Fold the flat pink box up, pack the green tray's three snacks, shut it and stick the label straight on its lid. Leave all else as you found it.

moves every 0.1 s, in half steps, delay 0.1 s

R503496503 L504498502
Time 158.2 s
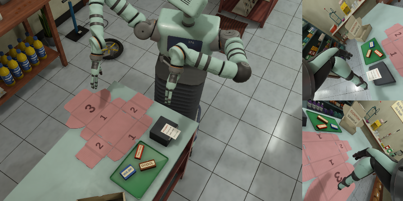C554 R433789495500600500477500403081t513490603i518589604m503590605e437710582 L524762451500600500523500597081t513510603i518411604m503410605e602733461

B498497500
B494491500
B489482500
L495494509 B484473500
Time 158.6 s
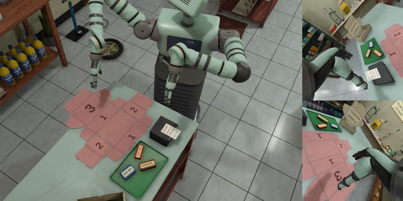C554 R430789497500600501477500403081t513490603i518589604m503590605e434709586 L522763454500600500523500597081t513510603i518411604m503410605e599732464

B479466500
R492500506 B475459499
B471453499
B469448500
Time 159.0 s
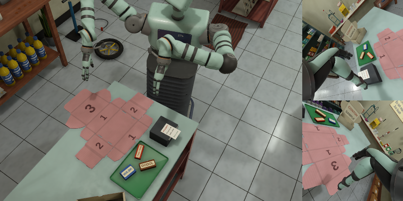C554 R414789513500600500477500403081t513490603i518589604m503590605e419709600 L506762469500600500523500597081t513510603i518411604m503410605e583732479

B467446500
B466445499
B466444499
B467446500
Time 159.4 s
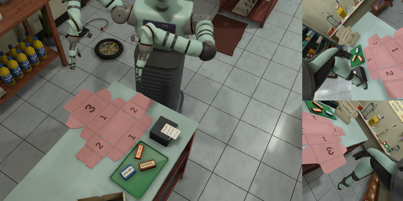C554 R393789533500600500477500403081t513490603i518589604m503590605e399710621 L485762490500600500523500597081t513510603i518411604m503410605e563732499

B469449500
B472453500
B475459500
B479466499
